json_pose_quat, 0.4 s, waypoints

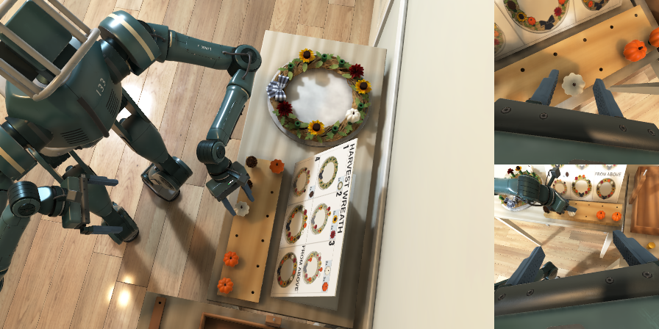R 356 -120 1126, 47 60 -65, 80 -59 3, 110. L 520 139 881, 57 -8 -82, -14 -99 0, 56. Base. Camera 854 -151 2336, -26 25 -93, 73 69 -2
{"right": {"position": [0.356, -0.120, 1.126], "rotation": [0.177, -0.807, -0.414, -0.382], "gripper": 0.110}, "left": {"position": [0.520, 0.139, 0.881], "rotation": [0.020, 0.951, -0.065, 0.301], "gripper": 0.056}, "base": [0.000, 0.000, 0.000]}

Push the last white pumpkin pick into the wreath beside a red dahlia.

{"right": {"position": [0.357, -0.120, 1.127]}, "left": {"position": [0.520, 0.139, 0.832], "rotation": [0.021, 0.951, -0.065, 0.300]}}
